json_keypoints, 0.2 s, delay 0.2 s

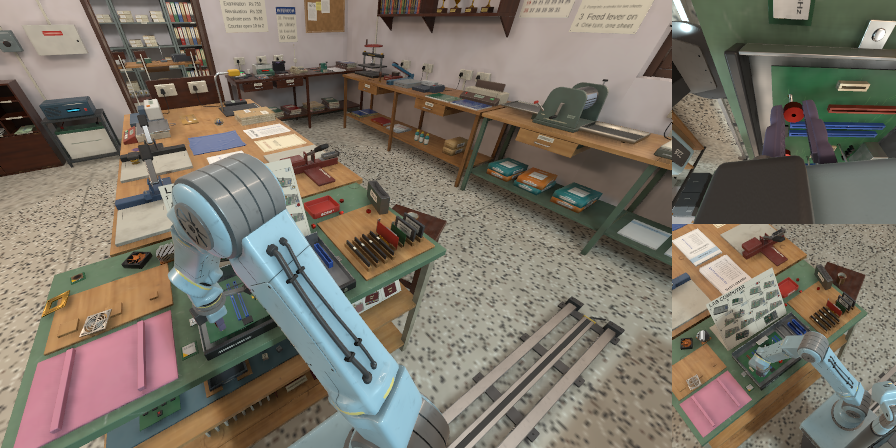R 485 193 50, 1 1 -100, 97 25 1, 19. Base. Camera 13 139 666, 67 -41 -62, -52 -85 0
{"arm": {"points": [484.1, 192.7, 169.6, 466.2, 188.6, 49.4, 504.2, 198.3, 49.9]}, "base": [0.0, 0.0, 0.000]}

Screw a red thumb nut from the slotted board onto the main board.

{"arm": {"points": [482.0, 191.0, 164.0, 473.3, 189.2, 43.9, 492.7, 194.1, 44.1]}}
